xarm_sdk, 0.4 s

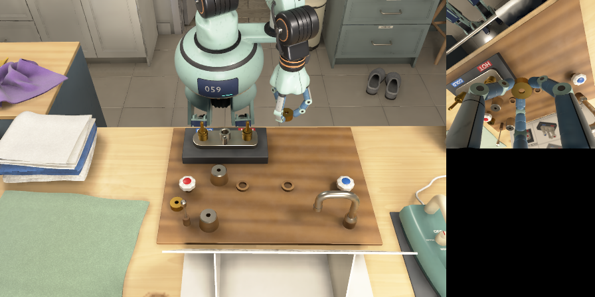R 420 196 1021, -1 0 -100, 86 51 -1, 29, tips 0 -20 146, 21 11 146, -20 11 146. Base. Camera 1221 68 1738, -68 -3 -73, -2 100 -3
arm.set_servo_cartesian([419.5, 195.6, 1021.4, -179.7, -0.1, 120.4])
arm.set_gripper_position(172)
arm.move_thumb(0.0, -20.4, 146.2)
arm.move_index(20.7, 11.5, 146.2)
arm.move_middle(-20.1, 11.4, 145.9)
base.move(0.0, 0.0, 0.0)

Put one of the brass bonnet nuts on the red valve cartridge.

arm.set_servo_cartesian([412.3, 131.5, 1012.7, -179.5, -0.1, 137.3])
arm.set_gripper_position(82)
arm.move_thumb(0.0, -4.5, 138.7)
arm.move_index(0.1, 0.0, 134.8)
arm.move_middle(0.6, -0.3, 134.3)
